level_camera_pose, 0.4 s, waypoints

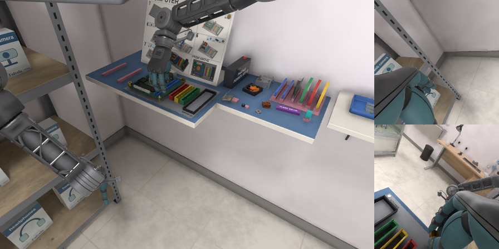R -86 422 713, 0 100 -1, -36 0 -93, 6, tips 15 35 124, 24 56 126, 6 56 125, -10 43 55. L -307 732 498, 0 100 -1, 34 -1 -94, 96, tips 15 12 123, 21 -106 124, 4 -106 125, -13 -107 122. Camera 1364, 0 64 77, 100 0 0
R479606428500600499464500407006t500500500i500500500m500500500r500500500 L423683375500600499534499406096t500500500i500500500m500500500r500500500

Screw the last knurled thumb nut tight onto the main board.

R474609430500600500466500406000t502510497i498492497m500497499
